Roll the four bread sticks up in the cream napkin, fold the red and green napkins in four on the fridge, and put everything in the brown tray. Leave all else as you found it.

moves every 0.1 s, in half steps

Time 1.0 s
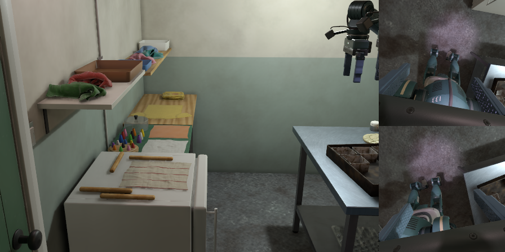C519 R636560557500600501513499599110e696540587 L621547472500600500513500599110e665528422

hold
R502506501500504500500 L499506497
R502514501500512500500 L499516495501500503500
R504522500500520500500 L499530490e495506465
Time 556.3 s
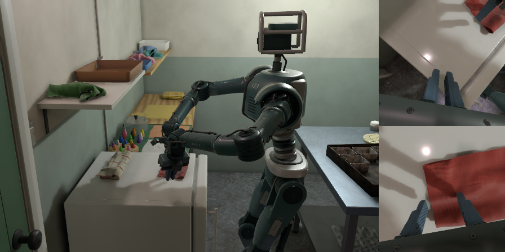C519 R479688642500600500511500599053e515604700 L481666585482591536590500544011e546604515

hold
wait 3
R499502497500500500503
R498506496500500500505
R500512496
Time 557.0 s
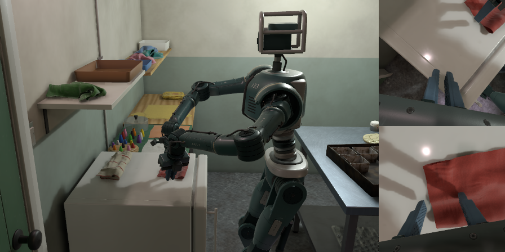C519 R479688642500600500512500599058e515604700 L481666585482591536590500544011e546604515

R499514497
R498516499
R500514500
R500512500
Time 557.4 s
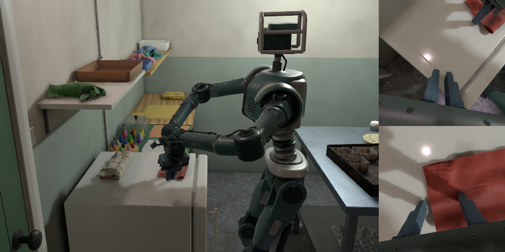C519 R479691641500600500512500599058e515606699 L481666585482591536590500544011e546604515

R500508500
R500508500
hold
hold
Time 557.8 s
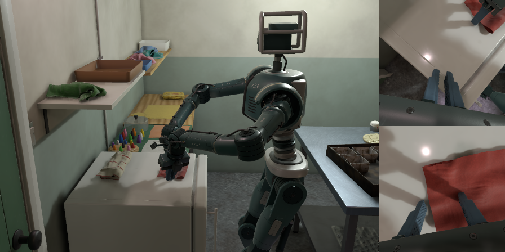C519 R478692641500600501512499599058e515607698 L481666585482591536590501544011e546604515

R501508503498500499497
R501508503498500499494
R501508503
R501508503497500501497
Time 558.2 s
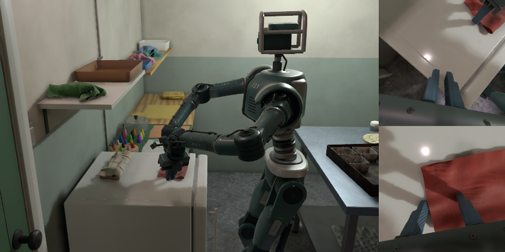C519 R478692642501600501512499599052e515607698 L481666585482591536590501544011e546604515

R502508504
R502508504500500500497
R501508505
R501508505498500499497
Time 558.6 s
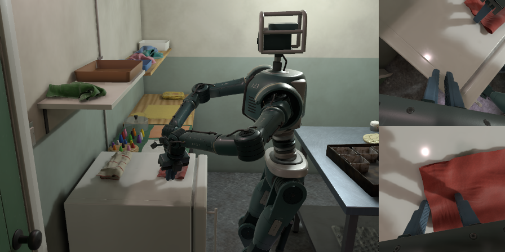C519 R478692642500600501512499599046e515606699 L481666585482591536590501544011e546604515

hold
R502508504498500499497
R501508505
R501508505500500500497
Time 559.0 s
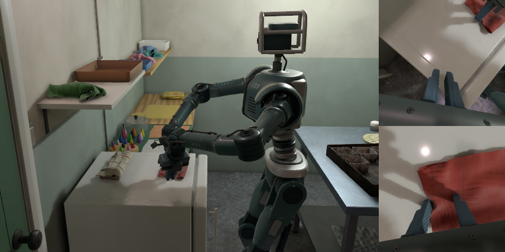C519 R479692643500600500512500599040e515606700 L481666585482591536590501544011e546604515

hold
R501508505498500499497
hold
R501508505498500499497
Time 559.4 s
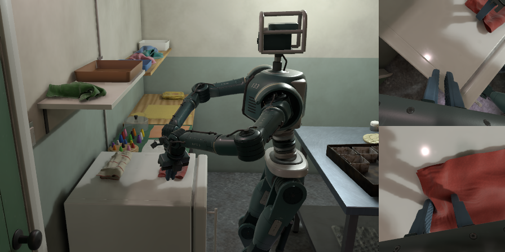C519 R479692644500600500512500599034e515606701 L481666585482591536590501544011e546604515

hold
R501508505500500500497
R502508508
hold
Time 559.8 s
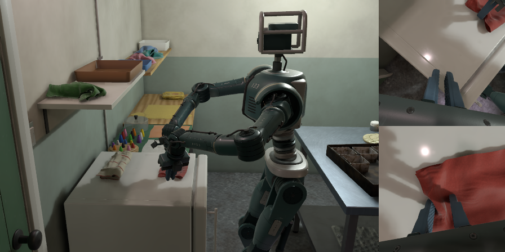C519 R479692644500600500512500599028e515606701 L481666585482591536590501544011e546604515

hold
hold
R501508505500500500497
R501508505500500500494
